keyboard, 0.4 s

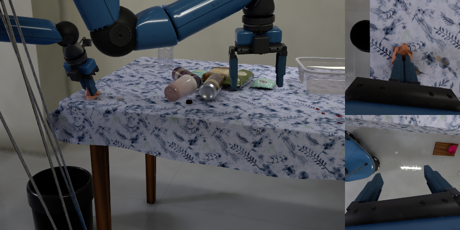R 197 238 878, 7 99 7, 100 -7 -3, 94. L -267 376 1253, 20 89 41, 90 0 -43, 6. Camera 1145, 0 34 94, 100 -1 0

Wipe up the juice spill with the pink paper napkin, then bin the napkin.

L> d8 s15 x3
